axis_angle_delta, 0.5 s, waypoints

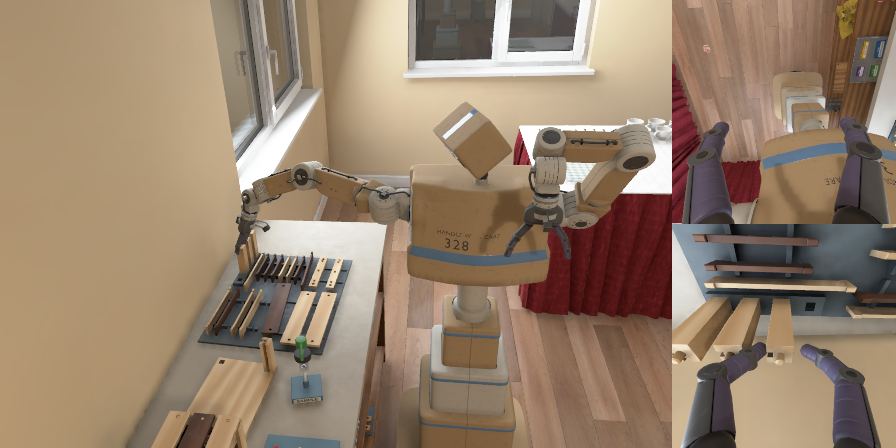R -182 -853 137, 0 -35 -94, 100 -6 2, 38, tips 0 -27 146, 0 27 147. L 251 132 438, 0 0 -100, 0 -100 0, 126, tips 0 75 146, 0 -74 147. Base. Camera 1533 -145 1271, -85 -17 -50, -16 99 -6

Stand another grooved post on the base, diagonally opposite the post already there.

right position: -0.2 0.0 0.3; rotation: 0.08 -0.20 0.98 0.9; gripper: 0.8; thumb: 0.0 2.7 -0.9; index: 0.0 -3.8 -1.5
left position: 0.0 0.0 0.0; rotation: -0.86 0.51 0.09 0.1
base: 0.0 0.0 0.0
